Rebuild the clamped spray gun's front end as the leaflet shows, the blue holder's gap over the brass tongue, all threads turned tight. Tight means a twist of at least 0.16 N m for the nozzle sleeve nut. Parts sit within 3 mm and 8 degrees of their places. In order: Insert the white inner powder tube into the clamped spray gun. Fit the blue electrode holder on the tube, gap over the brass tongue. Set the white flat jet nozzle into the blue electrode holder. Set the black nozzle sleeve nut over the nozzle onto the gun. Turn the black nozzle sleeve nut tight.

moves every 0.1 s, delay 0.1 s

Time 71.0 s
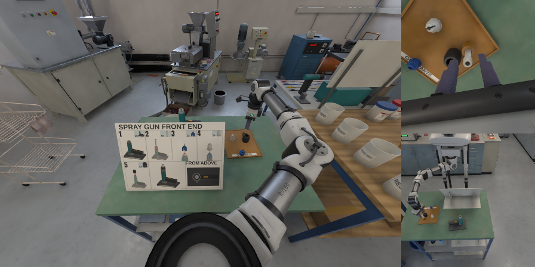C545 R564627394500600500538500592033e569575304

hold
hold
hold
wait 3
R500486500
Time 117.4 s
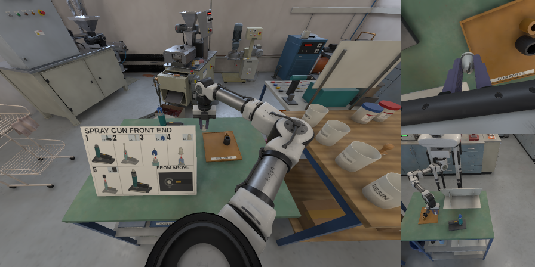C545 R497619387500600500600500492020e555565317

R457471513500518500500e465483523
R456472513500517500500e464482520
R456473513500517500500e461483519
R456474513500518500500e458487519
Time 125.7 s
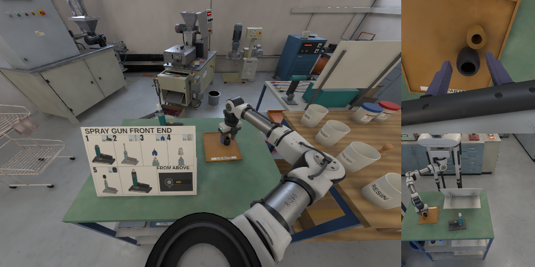C545 R535642378500600500591501542058e574582297

R500505500
hold
hold
R500500500500499500460
R500500500500499500460
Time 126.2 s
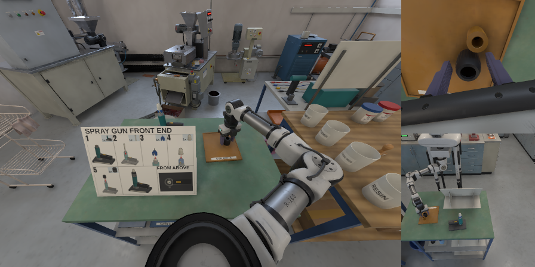C545 R535643378500600500590500543058e574583297

R500500500500500500460
hold
R500499500500500500460
R500499500500500500462
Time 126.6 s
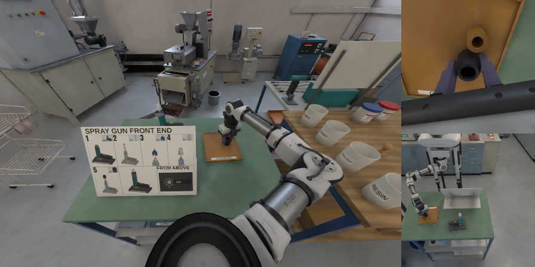C545 R535643378500600500590501543037e574583297

hold
R500500500
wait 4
R498486499500494500500e500488501
R494470498500488500500
R484459497500478500500
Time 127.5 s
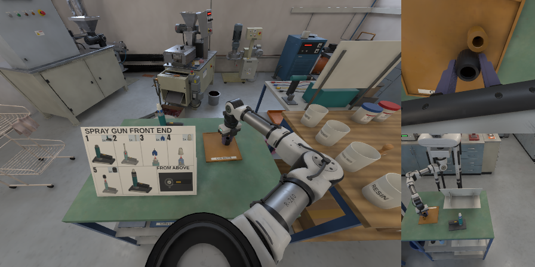C545 R534639377500600500588500548036e574578297

R474456495500471500500
R467455495500466500500e492478510
R463456496500465500500e488477514
R461457498500464501500e485479517
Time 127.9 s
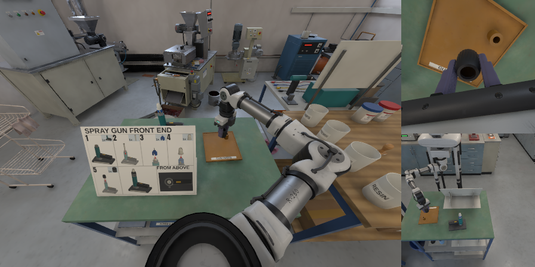C545 R523621376500600500560500580036e571570301

R459459499500464501500e482481519
R458460501499464500500e478482522
R457461502499465500500e474475522
R456462505500465501500e471469520
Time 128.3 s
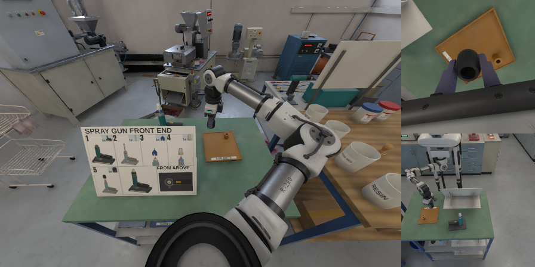C545 R505603375500600499512501599036e562561310

R456462507501465501500e469473520
R455464509500464501500e465482523
R454466512500464500500e460486525
R454469515500464500500e456489525
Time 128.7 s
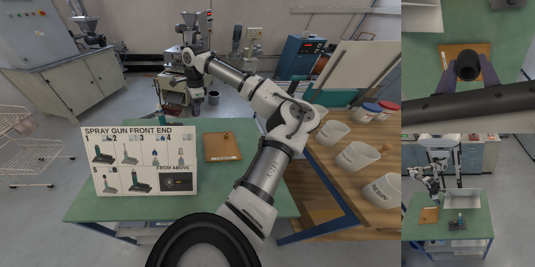C545 R487588378500600499461501592036e547552319

R453470517501464500500e452490524
R453473519500465501500e448490522
R452477522500465501500e444492519
R452484526501464500500e438494517
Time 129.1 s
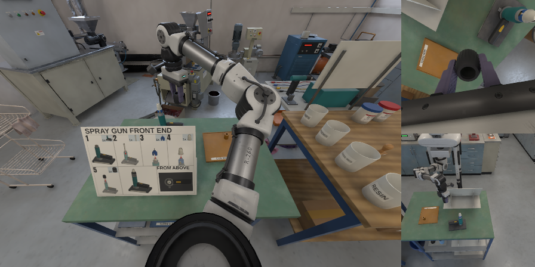C545 R467575386500600499420501560036e525548328

R452492530501464500500e433496513
R456505531501465500500
R462519530501466501500
R473531524501469501500
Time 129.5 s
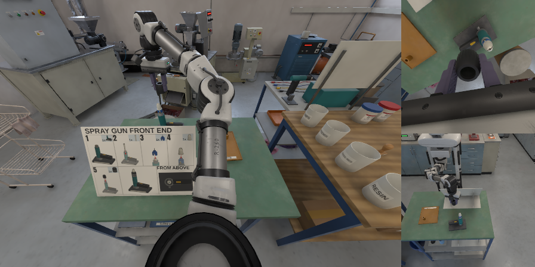C545 R447574398500600499401500513036e497548333

R484537517501473500500
R493537510501477500500
R497532505500482500500
R500520502500490501500e509508502
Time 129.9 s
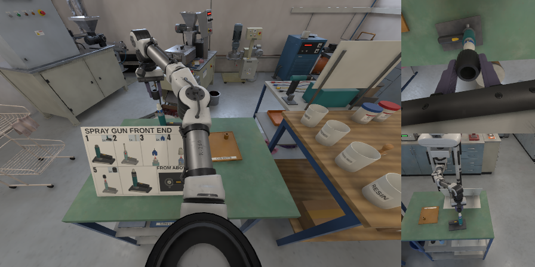C545 R441586403501600500402501478036e492555335

R500509500
hold
R500500500500500500500
hold
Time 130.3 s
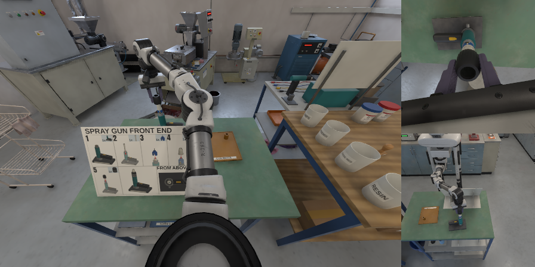C545 R441592404500600500405500470036e494557335

R500500500
hold
R500502500
R500505501
R500506501
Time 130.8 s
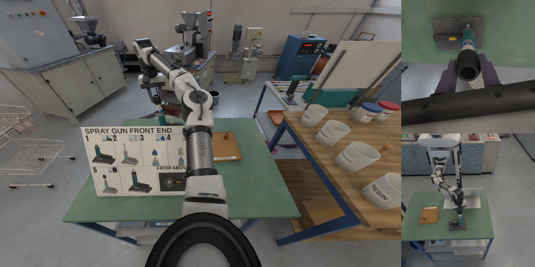C545 R441592404500600500405500469036e495557335

R500506501
R500506500
R500506500
R500506500
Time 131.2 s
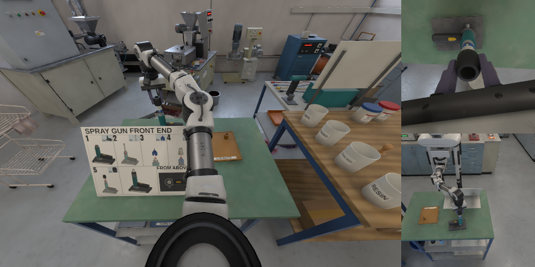C545 R441595404500600500405500470036e495558336

R500506500
R500506500
R500505500
R500505500
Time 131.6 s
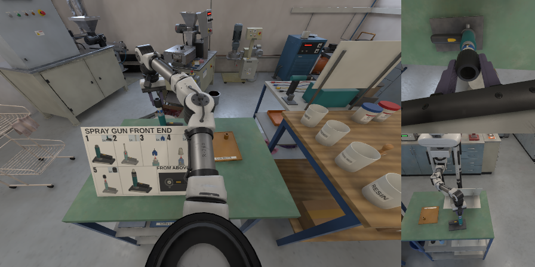C545 R441597404500600500405500470036e496560336

R500506500
R500506500
R500506500
R500506500
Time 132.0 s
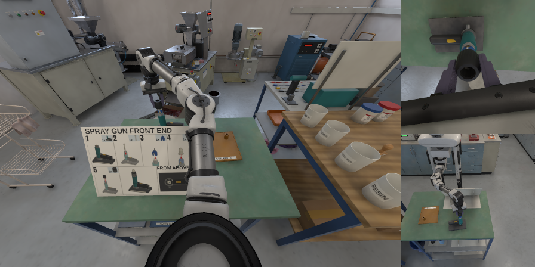C545 R441600404500600500405500470036e497562336

R500506500
R500506500
R500506500
R500506500
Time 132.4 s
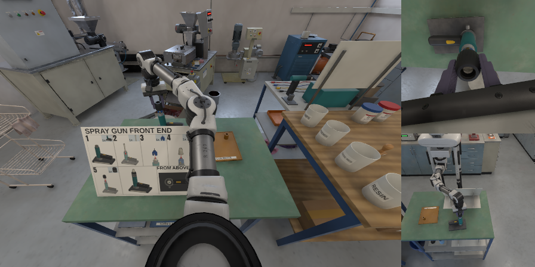C545 R441602404500600500405500469036e497563337

R500506500
R500506500
R500506500
R500506501
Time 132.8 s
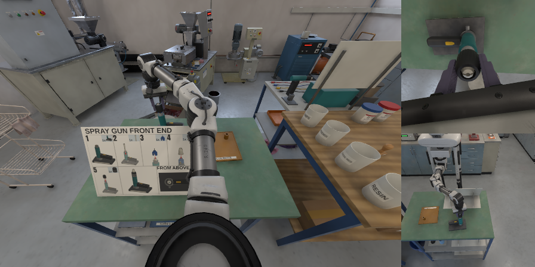C545 R441605404500600500405500470036e498564337

R500507501
R500506501
R500506501
R500508502
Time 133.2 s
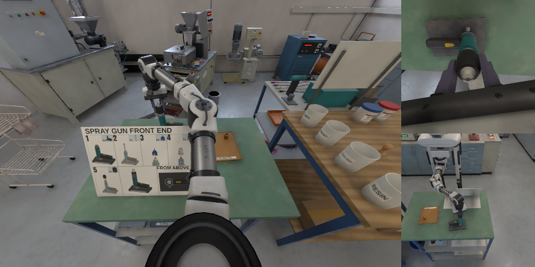C545 R441607404500600499405500469036e499566337

R500507502
R500500502
hold
hold
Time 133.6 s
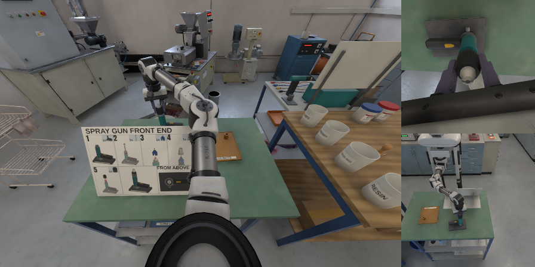C545 R441607404500600500405500470036e499566337

hold
hold
hold
R500501501500508500500
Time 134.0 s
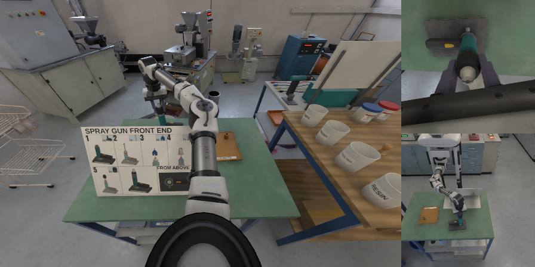C545 R441607404500600500405500470036e499566337

R500501500500518500500
R500501500500533500500
R501501500500547499500e500498500
R501501500500554499500
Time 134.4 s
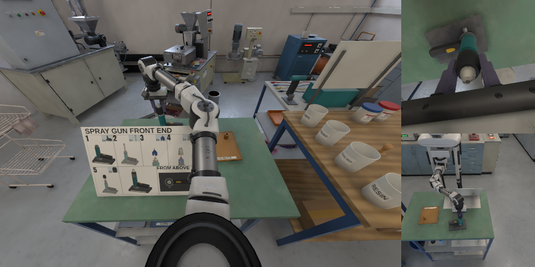C545 R441607404500600500401500513036e500566337

R501501500500556499500
R501501499500556499500e501500501
R501501499500556498500
R501501499499556498500e499498499
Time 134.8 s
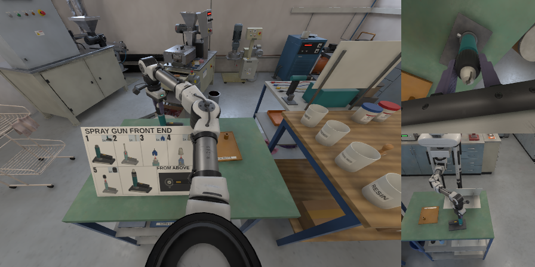C545 R441608404499600500433499575036e500566337

R501501499499556498500
R501501498499556498500
R501501498499555498500e499499500
R501501498498555498500
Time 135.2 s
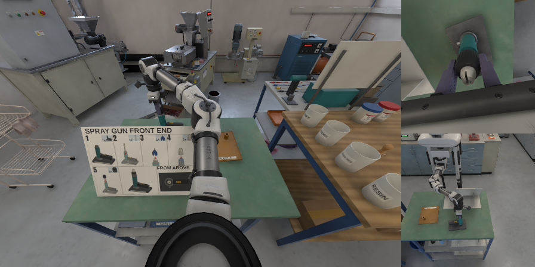C545 R441608404498600501518499598036e501566337

R500501498498556498500e495497500
R500501498498556498500
R500501498498556498500
R500501498498556499500e497498500
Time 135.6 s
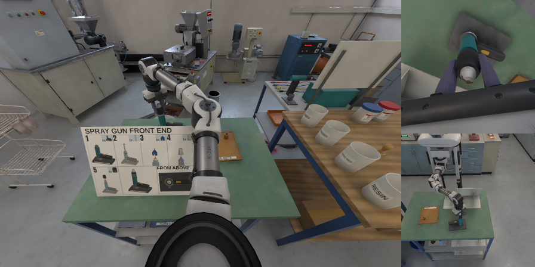C545 R441608404499600502584500555036e501566337

R500501498498555499500
R499501498498555499500
R499501498498556499500e497499499
R499501498498556499500
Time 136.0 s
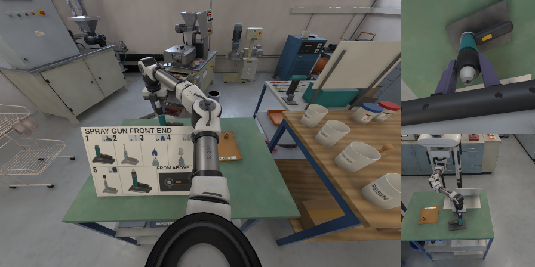C545 R441608404500600502597501477036e501565337

R499501498498555500500
R499501499498555500500e496499500
R499501499498556500500
R499501499498556500500
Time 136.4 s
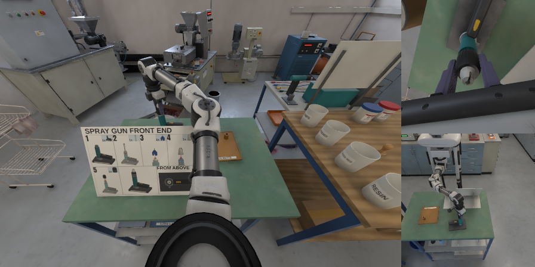C545 R441608404500600502551502414036e501564337

R499501499498556500500e497499500
R499501500499556500500
R499501500499552500514
R499501500499533500500
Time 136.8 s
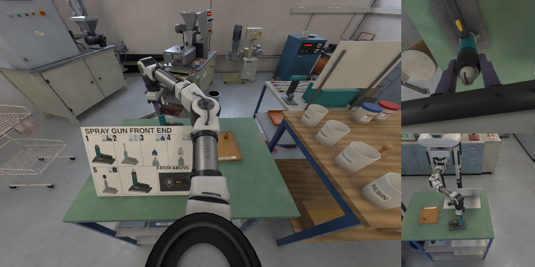C545 R441608404500600502483502401036e500564337

hold
R499501500499502500500
hold
hold
